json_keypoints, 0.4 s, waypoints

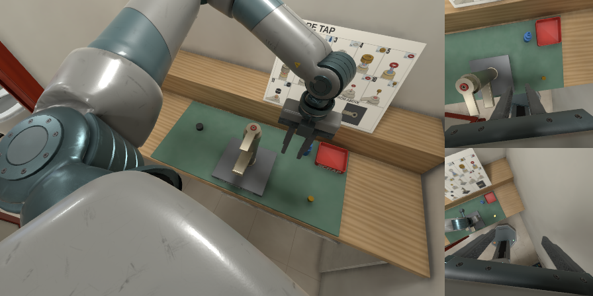R 463 -183 776, 4 -13 -99, -22 -97 12, 128. L 486 134 214, 0 0 -100, 33 -94 1, 35. Base. Head 44 56. Camera 107 50 718, 40 39 -83, 70 -72 0
{"right": {"points": [458.4, -167.2, 894.9, 479.6, -111.6, 767.0, 446.5, -254.7, 785.0]}, "left": {"points": [486.1, 134.4, 334.2, 495.5, 107.9, 214.4, 477.4, 159.8, 214.1]}, "base": [0.0, 0.0, 0.000], "head": [0.771, 0.972]}

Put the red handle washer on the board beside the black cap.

{"right": {"points": [458.3, -166.0, 895.1, 479.5, -110.7, 767.2, 446.4, -253.8, 785.4]}, "left": {"points": [473.9, 251.5, 376.4, 482.7, 225.7, 256.4, 464.5, 277.5, 256.5]}, "head": [0.769, 0.971]}
